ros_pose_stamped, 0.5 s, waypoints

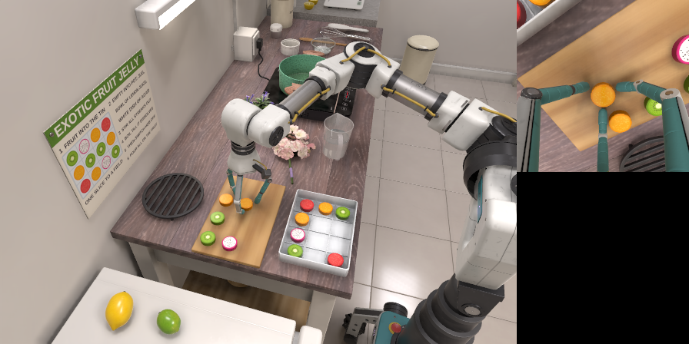R 622 27 26, 0 0 -100, 79 61 0, 48, tips 0 -31 200, 26 15 199, -26 15 200. Base. Camera 303 640 808, 30 -66 -69, -91 -41 0
pose: {position: {x: 0.6216, y: 0.0272, z: 0.0260}, orientation: {x: 0.439, y: 0.899, z: -0.001, w: 0.002}}
gripper: {position: 0.0479}
thumb: {thumb_x: 0.0000, thumb_y: -0.0307, thumb_z: 0.1999}
index: {index_x: 0.0258, index_y: 0.0153, index_z: 0.1992}
middle: {middle_x: -0.0262, middle_y: 0.0152, middle_z: 0.1998}
base: {forward: 0.0000, left: 0.0000, turn_left: 0.000}

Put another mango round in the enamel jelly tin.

pose: {position: {x: 0.6217, y: 0.0273, z: 0.0261}, orientation: {x: 0.439, y: 0.898, z: -0.001, w: 0.002}}
gripper: {position: 0.0203}
thumb: {thumb_x: 0.0000, thumb_y: -0.0220, thumb_z: 0.1991}
index: {index_x: 0.0199, index_y: 0.0110, index_z: 0.1989}
middle: {middle_x: -0.0191, middle_y: 0.0112, middle_z: 0.1990}
